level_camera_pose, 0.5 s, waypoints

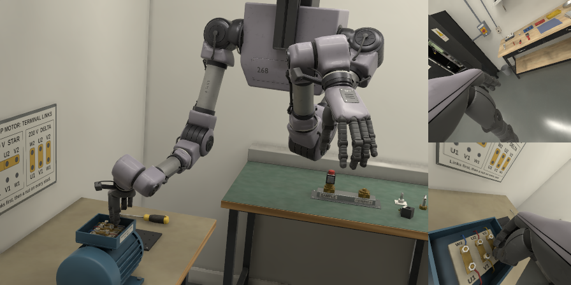R -254 668 1512, 0 100 0, -32 0 95, 3, tips 14 37 124, 21 55 125, 5 55 125, -12 42 56, -28 39 51. L 271 284 1053, 0 100 0, -24 0 97, 96, tips 15 12 123, 26 -105 124, 5 -106 125, -16 -106 122, -40 -102 103. Base. Camera 883, 2 26 97, 100 -7 0
R437667628500600500468500595003t500500500i500500500m500500500r500500500l500500500 L568571513500600500476500597096t500500500i500500500m500500500r500500500l500500500 B500500500

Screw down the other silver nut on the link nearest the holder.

R437667628500600500477500597012t500496500i500505500m500505500r500500501l500500501
